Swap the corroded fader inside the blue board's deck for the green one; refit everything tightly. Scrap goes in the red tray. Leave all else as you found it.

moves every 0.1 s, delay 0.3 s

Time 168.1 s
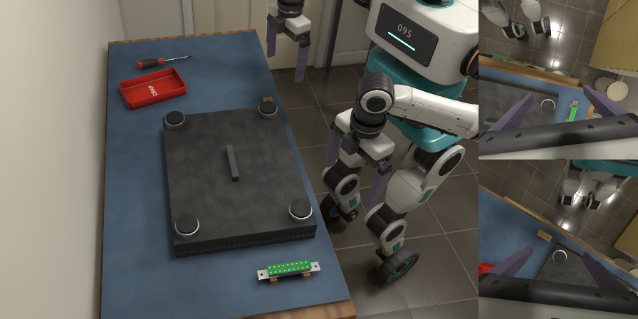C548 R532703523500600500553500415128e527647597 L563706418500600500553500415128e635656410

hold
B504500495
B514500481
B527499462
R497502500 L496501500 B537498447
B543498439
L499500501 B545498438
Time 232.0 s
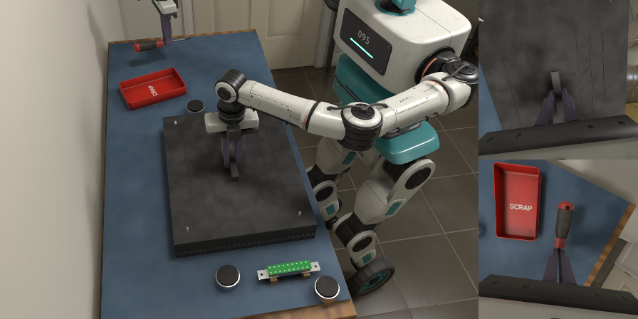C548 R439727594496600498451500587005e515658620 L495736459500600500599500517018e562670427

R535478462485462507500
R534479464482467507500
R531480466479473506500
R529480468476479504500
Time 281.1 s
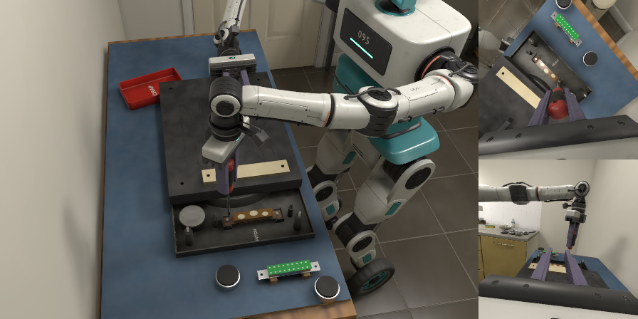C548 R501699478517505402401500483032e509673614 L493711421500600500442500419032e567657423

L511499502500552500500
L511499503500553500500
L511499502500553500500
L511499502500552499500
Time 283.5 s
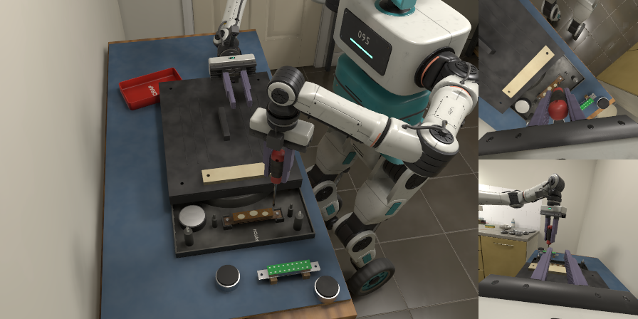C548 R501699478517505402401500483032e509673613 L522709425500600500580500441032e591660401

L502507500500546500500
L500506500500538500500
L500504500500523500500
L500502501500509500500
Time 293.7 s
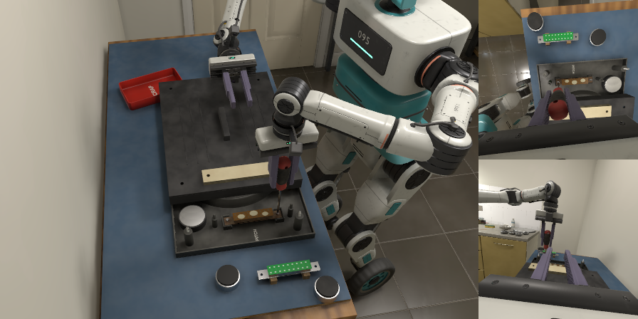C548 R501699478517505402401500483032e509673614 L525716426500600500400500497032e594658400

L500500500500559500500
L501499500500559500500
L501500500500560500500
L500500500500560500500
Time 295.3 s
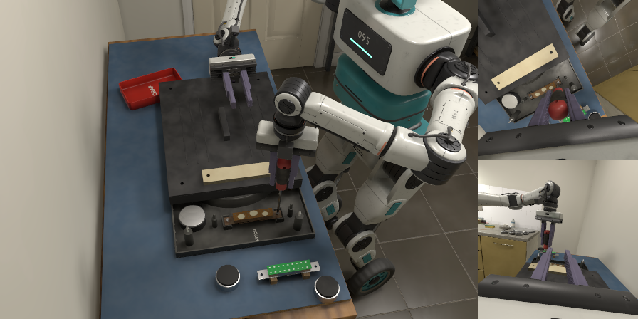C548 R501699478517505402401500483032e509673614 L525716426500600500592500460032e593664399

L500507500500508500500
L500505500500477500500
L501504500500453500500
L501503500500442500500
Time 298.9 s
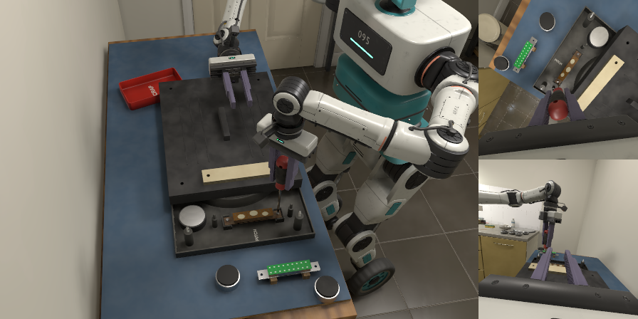C548 R501699478517505402401500483032e509673613 L525716426500600500435500576032e594660399

L500500499500560500500e502501499
L500500499500559500500
L500499500500559500500
L500500500500560500500
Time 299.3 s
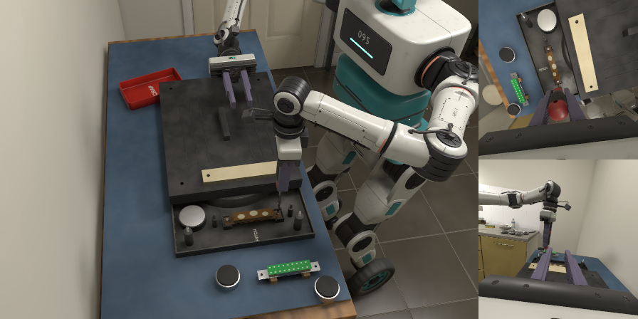C548 R501699478517505402401500483032e509673614 L525716426500600500520500598032e594661399

L500500500500560500500
L500500500500559500500
L500500500500559499500
L500500499500560499500e498499501
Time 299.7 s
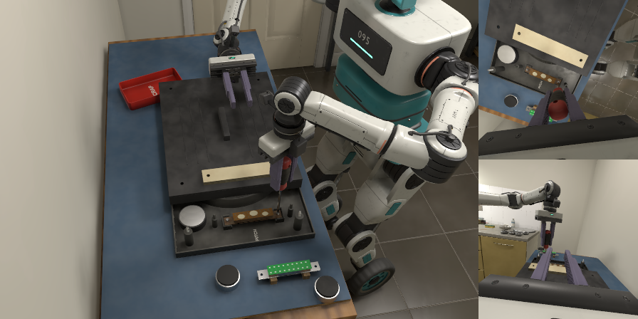C548 R501699478517505402401500483032e509673614 L525716426500600500589500546032e594663399

L499499500500560500500
L500499500500560501500
L500501500500556500500
L500504500500535500500
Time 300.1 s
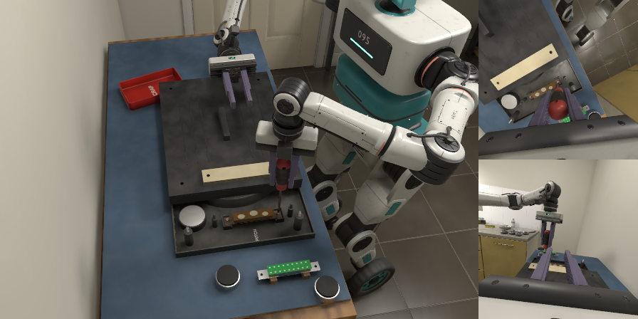C548 R501699478517505402401500483032e509673614 L525716426500600500592500460032e593663399

L500507500
L500505500
hold
hold
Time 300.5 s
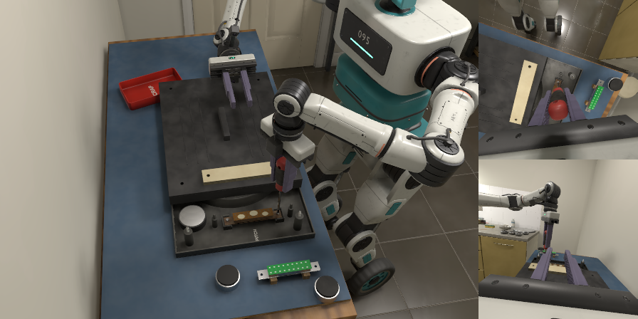C548 R501699478517505402401500483032e509673613 L525717426500600500559500419032e593665399

L500503500500475499500
L500503500500450500500
L501503500500441500500
L501503500500440500500e501496500
L500503500500439500500
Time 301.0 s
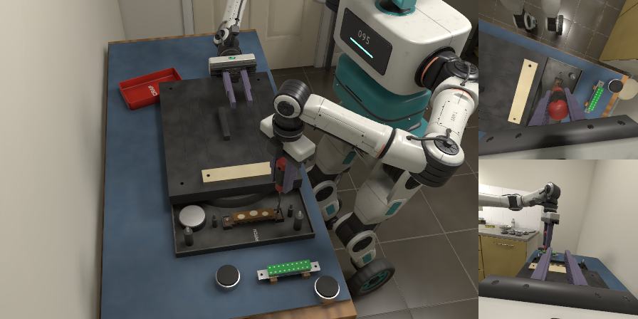C548 R501699478517505402401500483032e509673613 L525717426500600500577500436032e593665399

L500503500501439500500
L500503500501439500500
L501503500501439500500
L500503501500440500500e501496500
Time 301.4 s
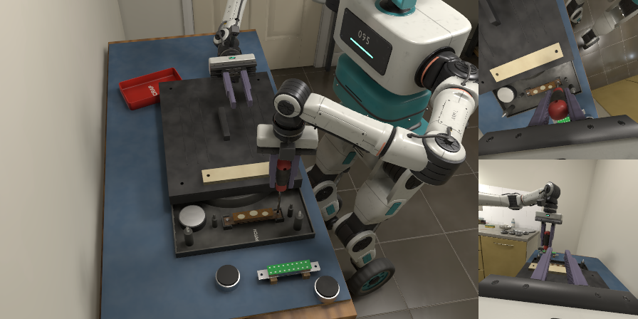C548 R501699478517505402401500483032e509673613 L525717426500600499598500519032e593664399

L500503501500440500500
L500503500501439500500
L500503500501439500500
L500503500501439500500
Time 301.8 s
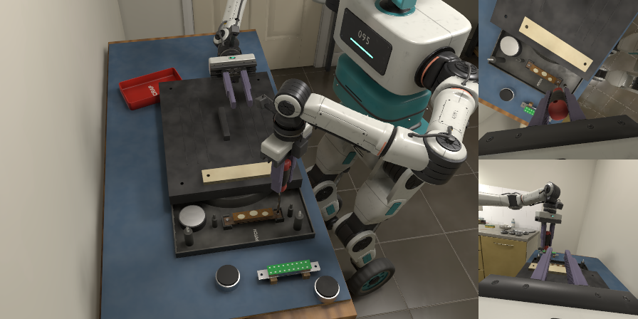C548 R501699478517505402401500483032e509673613 L525717426500600499548501588032e594662399

L500503501500439500500
L500503501500439500500e502495500
L499503500500440500500
L499503500501440500500
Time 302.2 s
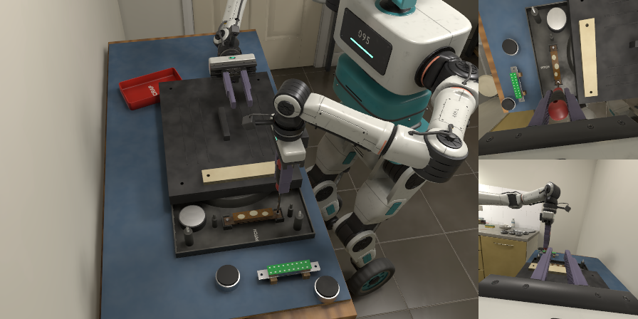C548 R501699478517505402401500483032e509673613 L525717426500600500461500592032e594662399

L499503500501439500500
L500503500500439500500
L500503500500439500500
L500503500500439500500e502495500
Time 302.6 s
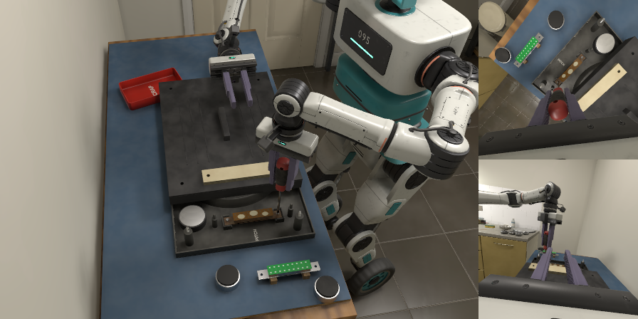C548 R501699478517505402401500483032e509673613 L525717426500600500404500528032e594660399

L499502500500443500500
L500499500500464500500
L500495500500490500500
L500495500500522500500
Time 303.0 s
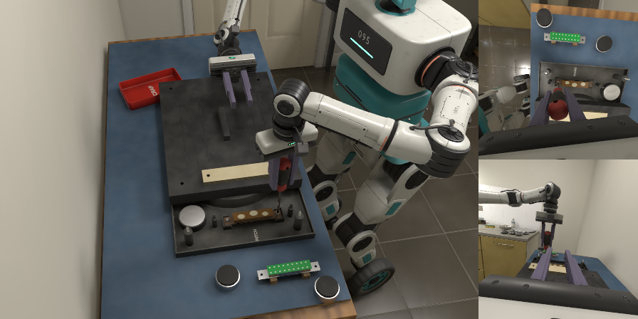C548 R501699478517505402401500483032e509673613 L525717426500600500418500443032e594658399

L500497500500547500500
L500500500500557500500
L500500500500559500500
L500500500500560500500
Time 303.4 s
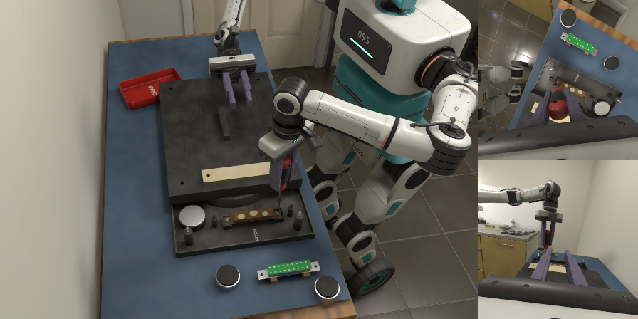C548 R501699478517505402401500483032e509673613 L525716426500600500416500446032e594658400

L500500500500560500500e500501500
L500500500500559500500
L500499500500559500500
L501499500500560500500
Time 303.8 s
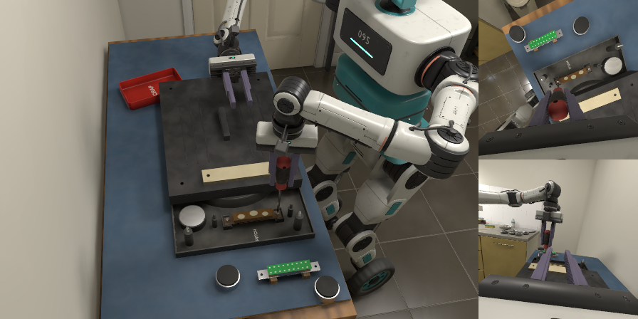C548 R501699478517505402401500483032e509673613 L525716426500600500405500531032e594660399

L501499500500560500500
L500500500500559500500
L500500500500559500500
L500500500500560500500e500499500
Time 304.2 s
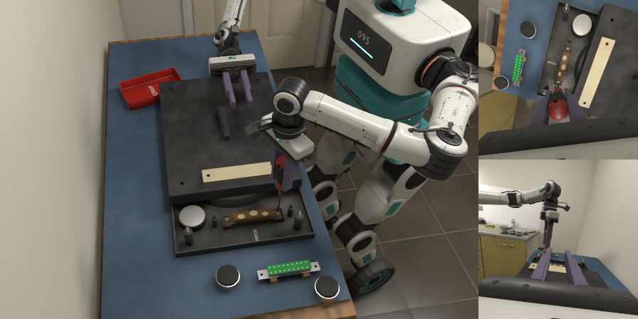C548 R501699478517505402401500483032e509673614 L525715426500600500465500593032e594661399

L500500500500560500500
L500500500500560500500
L500500499500560500500
L500500499500559500500
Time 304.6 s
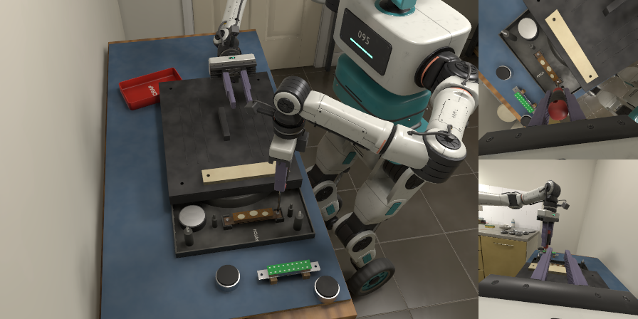C548 R501699478517505402401500483032e509673614 L525715426500600500550500586032e593662399

L500500500500559500500
L500500500500560500500
L500500500500560500500
L500500500500559500500
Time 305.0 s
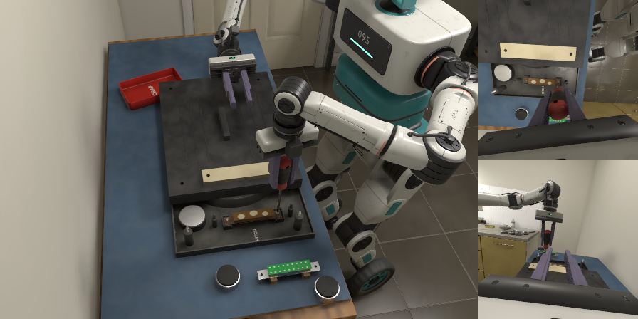C548 R501699478517505402401500483032e509673613 L525716426500600500599500515032e593664399

L500500500500555500500e498499501
L500503500499535500500
L500506500499509500500
L500506500500477500500
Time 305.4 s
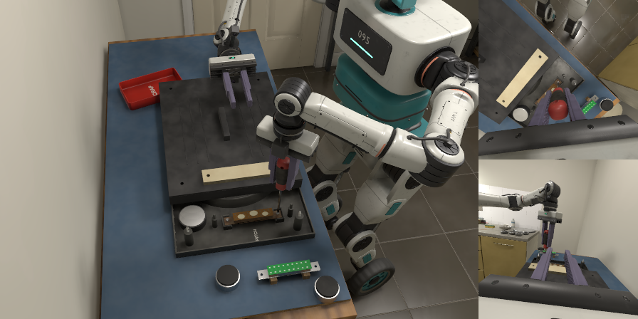C548 R501699478517505402401500483032e509673613 L525716426500600501574501433032e593665399

L500503499500453500500
L500503500500442500500
L500503500500440500500
L501503500500440500500e501496500
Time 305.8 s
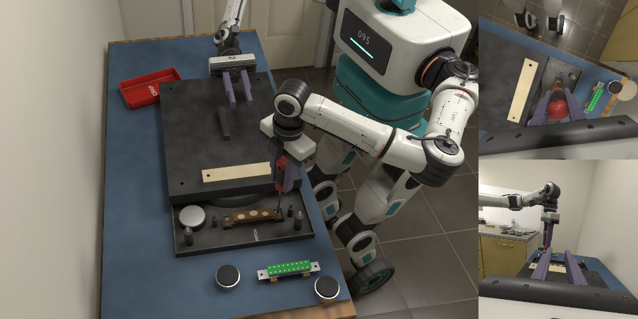C548 R501699478517505402401500483032e509673613 L525717426500600500577500436032e593665399

L501503500501440500500
L500503500501439500500
L500503500501439500500
L500503500500439500500
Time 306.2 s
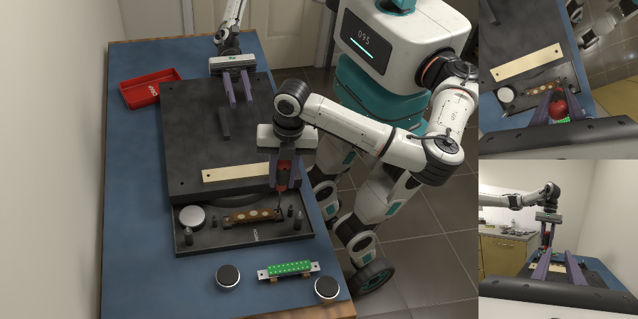C548 R501699478517505402401500483032e509673613 L525717426500600499598500518032e594664399

L500503501500440500500
L500503500500440500500
L500503500501439500500e501496500
L500503500501439500500
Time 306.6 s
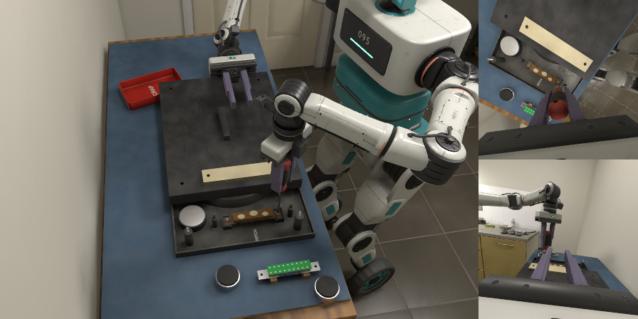C548 R501699478517505402401500483032e509673614 L525717426500600499547501588032e593663399

L500503501500440500500
L500503501500440500500
L499503500501439500500
L499503500501439500500
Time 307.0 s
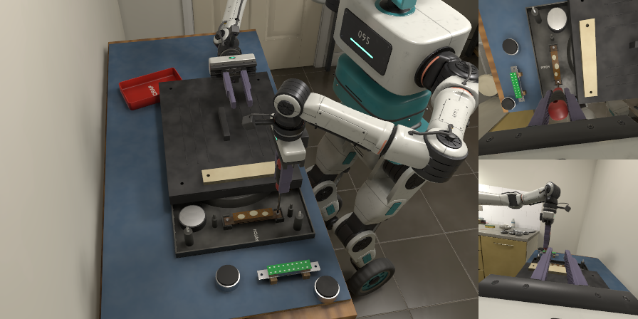C548 R501699478517505402401500483032e509673614 L525717426500600500461500592032e594662399

L499503500500440500500e502495500
L500503500500440500500
L500503500500439500500
L500503500500439500500
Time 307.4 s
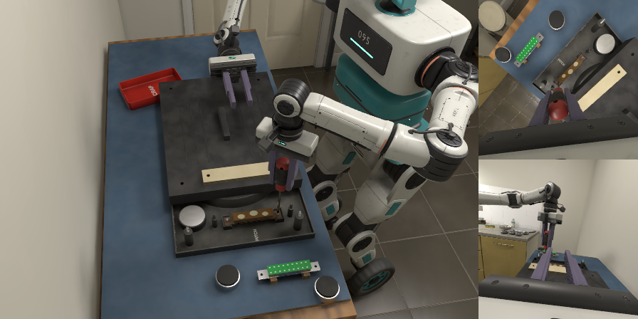C548 R501699478517505402401500483032e509673614 L525717426500600500404500527032e594660399

L500503500500444500500
L500503499500464500500
hold
hold
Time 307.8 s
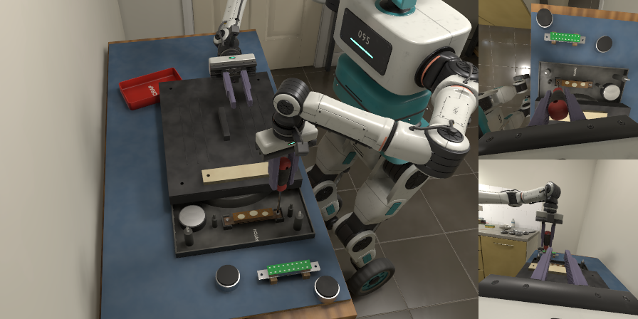C548 R501699478517505402401500483032e509673614 L525717426500600500418500442032e594659399

hold
L500499500500499500500
L500495500500503500500
L500495500500524500500
L500497500500547500500
